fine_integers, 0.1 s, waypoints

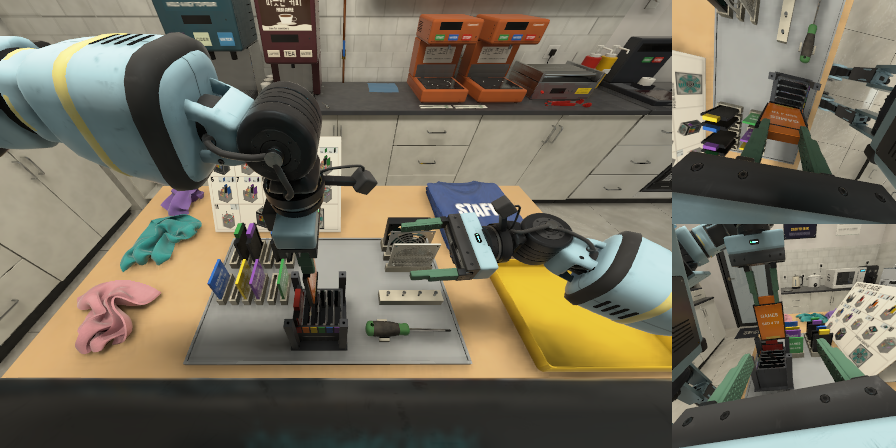R 380 -139 245, 2 99 -17, 99 1 17, 88. L 344 44 280, 6 -3 -100, -100 0 -6, 39. Base. Head 0 46. Camera 116 0 587, 69 0 -72, 0 -100 0
38043,-13936,24483,-12555,-14591,-12550,8770,34436,4432,28031,-22000,22127,-952,3893,0,0,0,17,8031

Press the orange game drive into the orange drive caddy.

38036,-13872,24515,-12542,-14642,-12563,8770,33934,5748,27753,-22100,22048,12,3002,3,-8,-2,198,7989
